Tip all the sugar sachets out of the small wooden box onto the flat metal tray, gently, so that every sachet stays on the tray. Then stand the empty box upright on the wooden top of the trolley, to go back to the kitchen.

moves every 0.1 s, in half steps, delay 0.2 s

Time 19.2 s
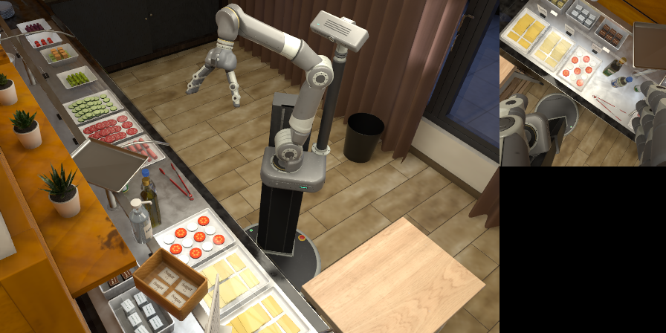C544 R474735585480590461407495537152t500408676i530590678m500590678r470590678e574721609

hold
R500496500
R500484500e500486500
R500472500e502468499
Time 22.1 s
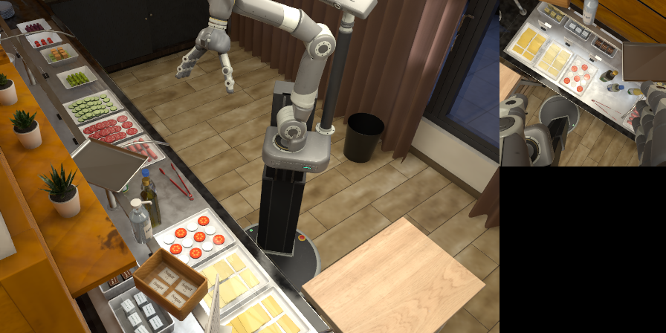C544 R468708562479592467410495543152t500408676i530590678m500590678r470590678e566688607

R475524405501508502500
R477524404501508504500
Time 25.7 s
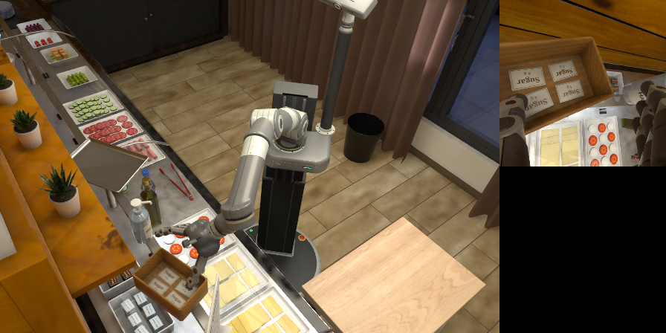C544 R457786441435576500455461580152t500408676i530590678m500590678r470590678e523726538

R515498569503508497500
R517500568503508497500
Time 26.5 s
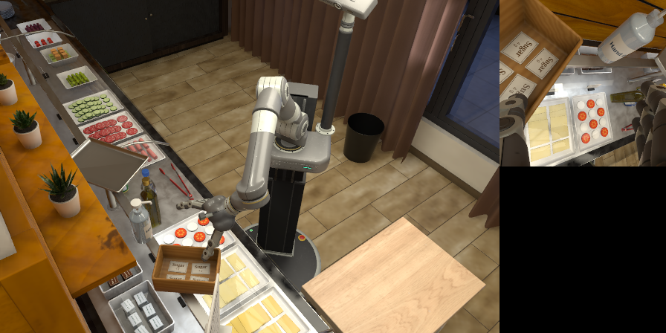C544 R466785469438578509464461585152t500407676i530590678m500590678r470590678e527706558

R497444478485518493500
R510462456482520491500
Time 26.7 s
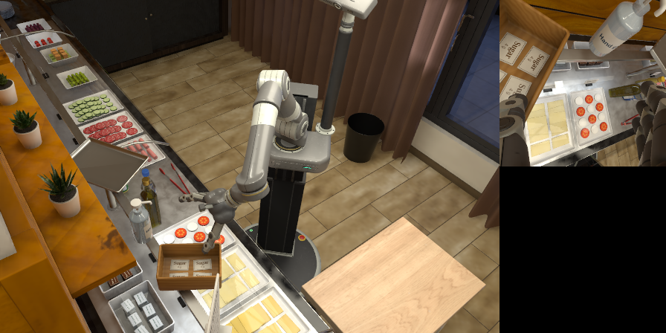C544 R466780472440579509468465588152t500407676i530590678m500590678r470590678e526705561

R516486431482522491500
R517504416482524491500
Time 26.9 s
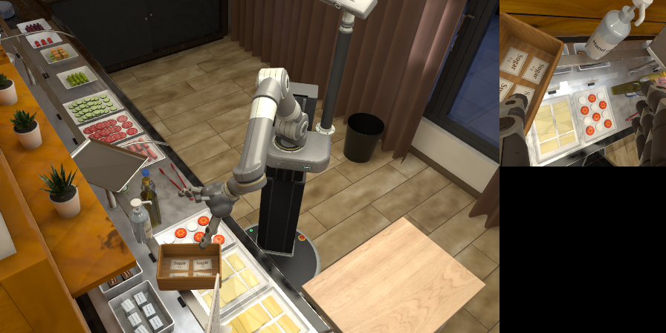C544 R466775470442581508471470591152t500407676i530590678m500590678r470590678e526705560

R517514414482522489500
R515512421484520491500
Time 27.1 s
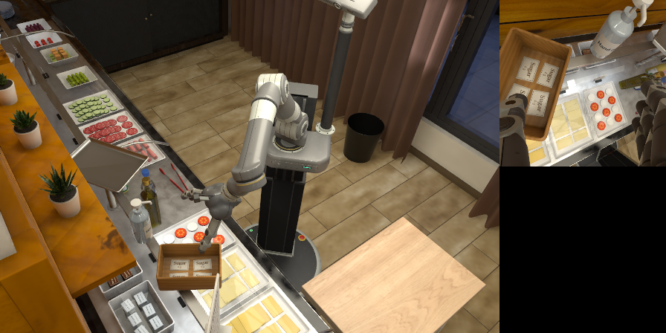C544 R469773461447584507481479596152t500407676i530590678m500590678r470590678e525713550

R514508436485518493500
R513506451486514496500
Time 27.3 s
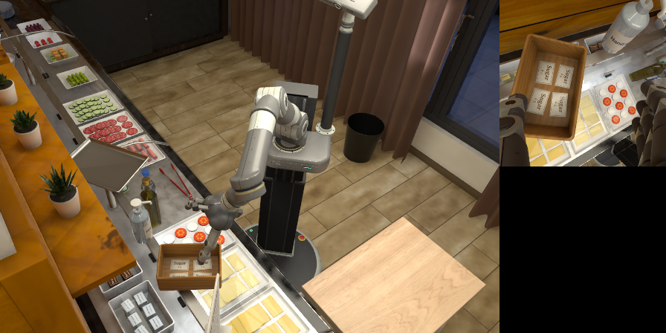C544 R470775451451587506488486598152t500407676i530590678m500590678r470590678e525721542

R505502473
R499500492497502499500
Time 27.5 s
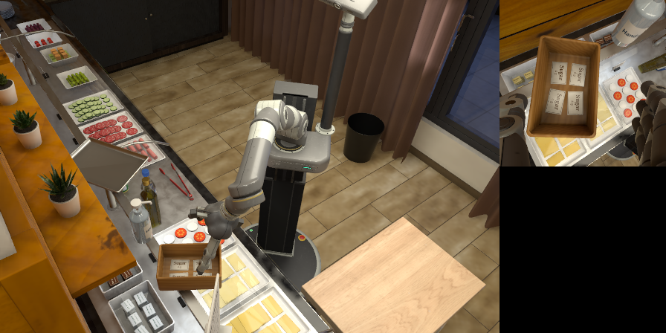C544 R472776445454589505495492600152t500407676i530590678m500590678r470590678e526726536

hold
hold
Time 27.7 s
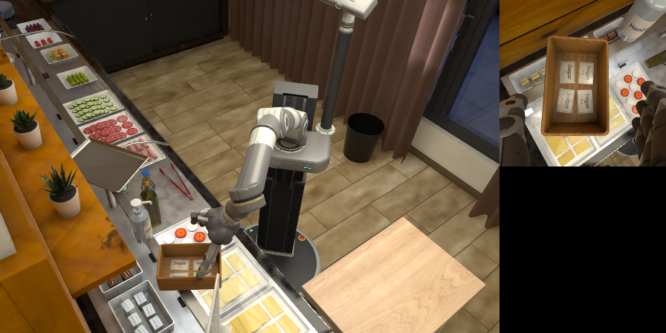C544 R473776442454589504497494600152t500407676i530590678m500590678r470590678e526728535

R499522498t500504500i500496500m500496500r500496500
R501548496t500505500i500495500m500495500r500495500
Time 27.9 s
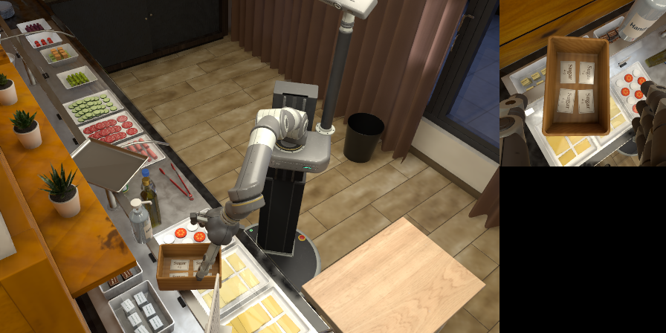C544 R472776442454589504497494600152t500407676i530590678m500590678r470590678e526728535

R499564496e483500506
R497568497t500504500i500496500m500496500r500496500e479504507
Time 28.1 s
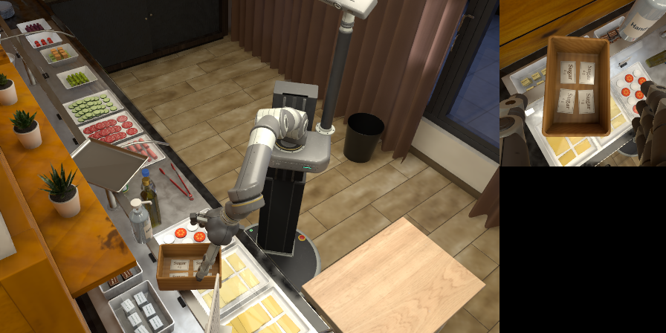C544 R472779442454589504497494600152t500409676i530588678m500588678r470588678e525728535

R496562499t500504500i500496500m500496500r500496500
R498552501i500496500m500496500r500496500
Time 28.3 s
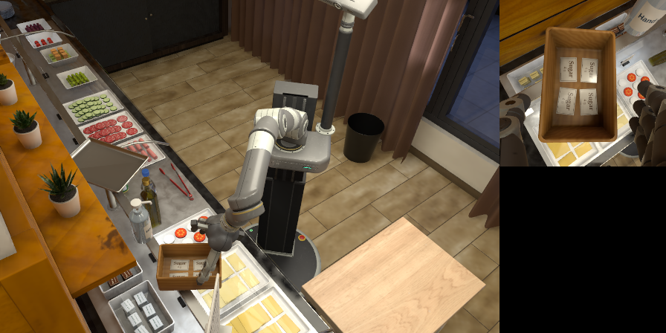C544 R472787442454589504497494600149t500412676i530585678m500585678r470585678e523729536

R500536500t500503500i500496500m500496500r500496500
R500524500t500503500i500496500m500496500r500496500
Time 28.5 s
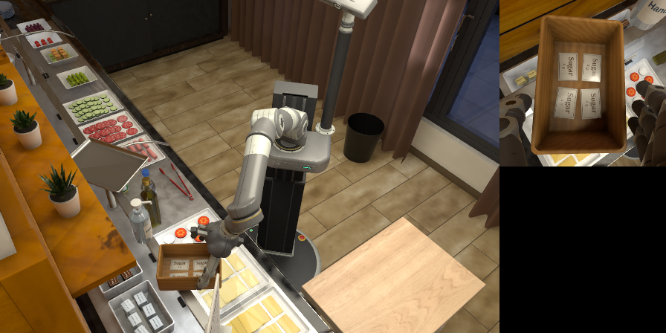C544 R472794442454589504497494600144t500415676i530582679m500582679r470582679e522729536

R500510500i500496500m500496500r500496500
Rt500499500i500497500m500497500r500502500
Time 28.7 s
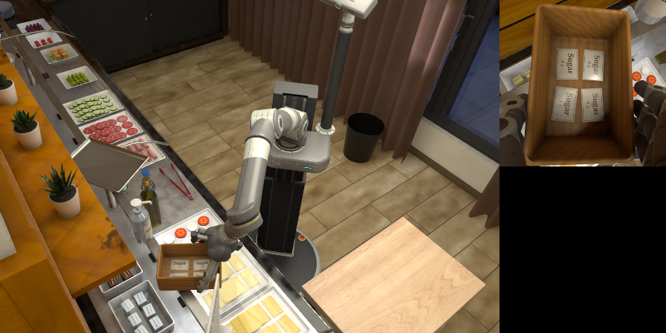C544 R472797441454589504497494600140t500416676i530580679m500580679r470580679e521730536

Rt500498500i500497500m500497500
Ri500497500m500497500
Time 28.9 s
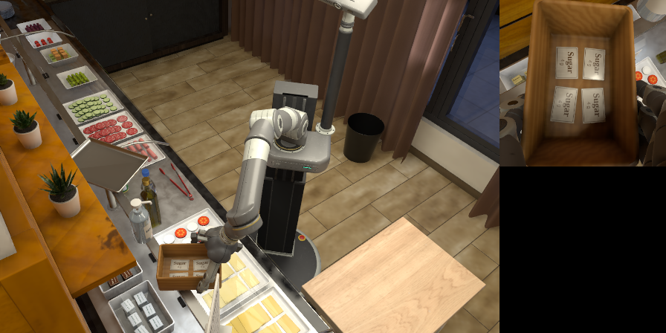C544 R472798442454589504497494600137t500417676i530578679m500578679r470579678e521730536

Ri500497500m500497500
Ri500497500m500497500
Ri500497500m500497500
Ri500497500m500497500
Ri500501500m500496500
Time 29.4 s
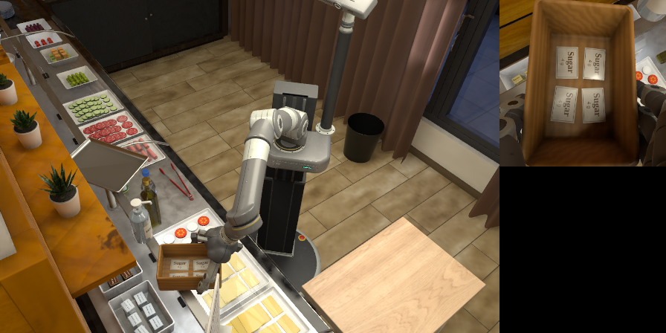C544 R472798442454589504497494600133t500415676i530572679m500572678r470582678e521730536

R500498500t500511502i500498500m500498500r500496501
R500484500t500521503i500493501m500494501r500491502
R500464500t500528504i500488502m500489502r500487503
R500444500t500522503i500487502m500486502r500488503
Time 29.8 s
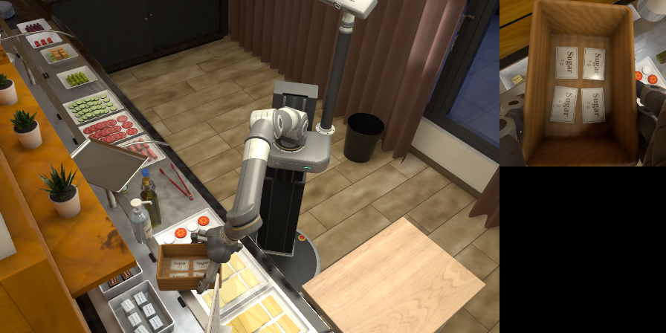C544 R472797441454589504497494600127t500421677i530572679m500572678r470580679e521729536

R501436502t500522502i500484501m500483501r500488502
R501456502
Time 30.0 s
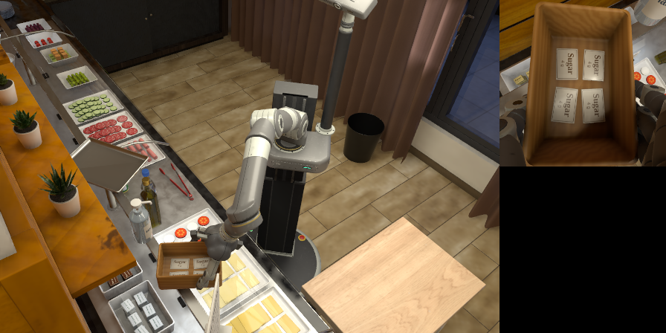C544 R472791441455589504497494600125t500423677i530572679m500571679r470577679e522729536

R500484500
Rm500485501r500493501
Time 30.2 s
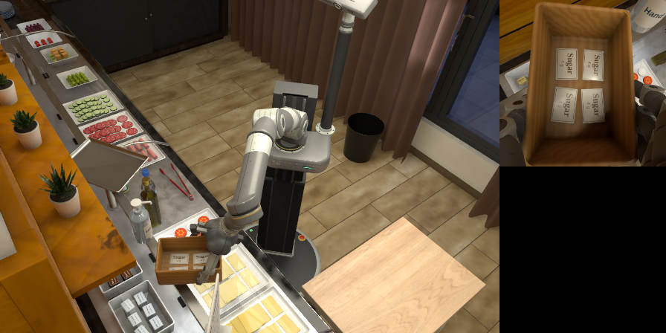C544 R472786442455589504497494600125t500423677i530571679m500571679r470575679e523728536

hold
R502496506
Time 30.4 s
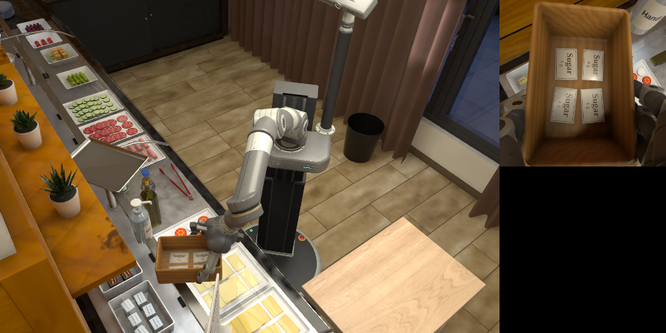C544 R472786441455589504497494600125t500422677i530570679m500570678r470574679e524729535

R507486525497508497500
R510476547495516493500
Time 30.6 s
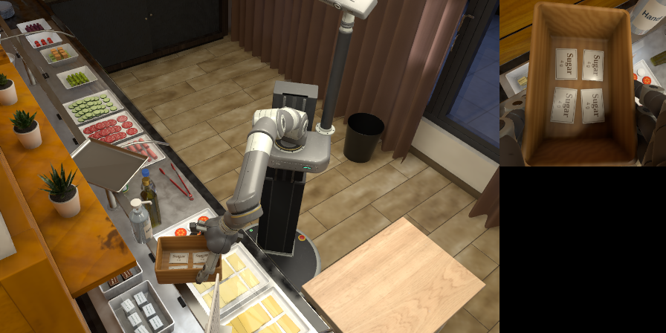C544 R472786442455589504497494600125t500422677i530571678m500570678r470574679e524728536

R514466569494522489500
R516462581491524486500e487436572
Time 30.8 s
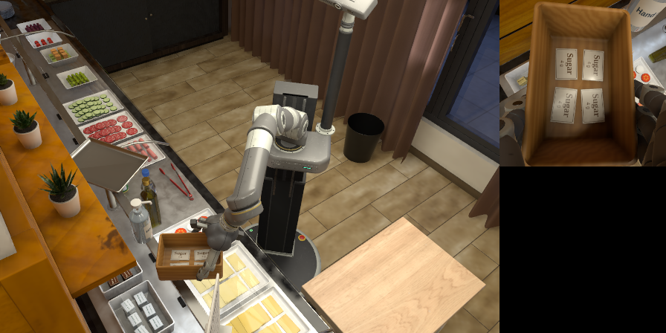C544 R473783447457590505503496600125t500422677i530571678m500571678r470574679e523723540

R513460586491526486500e488436580
R508460590491528486500
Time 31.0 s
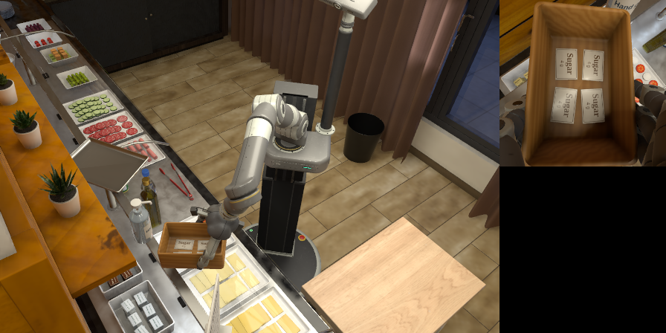C544 R475779455462592505512499599125t500422677i530571678m500571678r470574679e522716548

R504460592490530484500
R496460592490530484500
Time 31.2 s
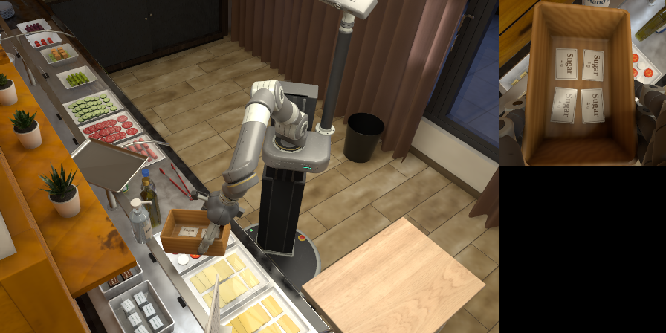C544 R476775465467594505522502597125t500422677i530571678m500571678r470574679e522709558

R482460589490530484500
R468462585490528484500
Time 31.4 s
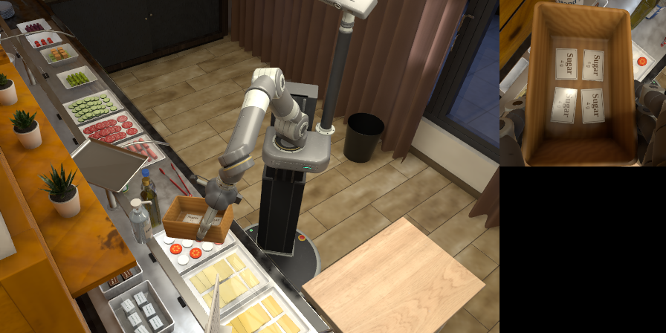C544 R476771475473596505533505594125t500423677i530571678m500571678r470574679e523703567

R452466580488528485500
R439468574487528486500
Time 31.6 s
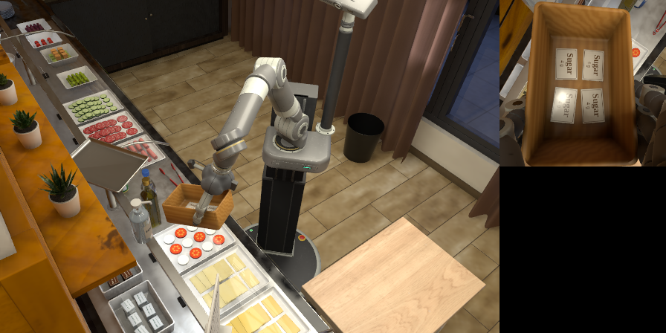C544 R473767485479598503544507590125t500423677i530571678m500571678r470574679e524699574

R429472569485526486500
R420474562483524489500e482496538
